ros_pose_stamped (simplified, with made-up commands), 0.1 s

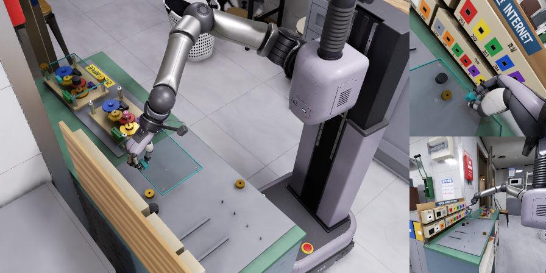R 604 -89 121, -1 0 -100, 98 17 -1, 6, tips 13 29 104, 20 48 105, 5 48 104, -9 36 47. Base. Camera 845 648 1054, -35 -58 -74, -85 52 0
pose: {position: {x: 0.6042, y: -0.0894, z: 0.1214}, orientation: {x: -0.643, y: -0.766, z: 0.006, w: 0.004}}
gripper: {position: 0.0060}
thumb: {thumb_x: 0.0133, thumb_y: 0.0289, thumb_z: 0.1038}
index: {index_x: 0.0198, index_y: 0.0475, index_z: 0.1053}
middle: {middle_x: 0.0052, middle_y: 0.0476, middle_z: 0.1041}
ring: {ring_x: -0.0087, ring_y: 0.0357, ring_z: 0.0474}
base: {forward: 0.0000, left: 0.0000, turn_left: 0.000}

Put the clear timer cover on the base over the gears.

pose: {position: {x: 0.6041, y: -0.1614, z: 0.1215}, orientation: {x: -0.641, y: -0.768, z: 0.010, w: 0.007}}
gripper: {position: 0.0000}
thumb: {thumb_x: 0.0218, thumb_y: 0.0747, thumb_z: 0.0675}
index: {index_x: 0.0139, index_y: 0.0200, index_z: 0.0887}
middle: {middle_x: 0.0031, middle_y: 0.0255, middle_z: 0.0889}
ring: {ring_x: -0.0086, ring_y: 0.0353, ring_z: 0.0481}
base: {forward: 0.0000, left: -0.0001, turn_left: 0.000}
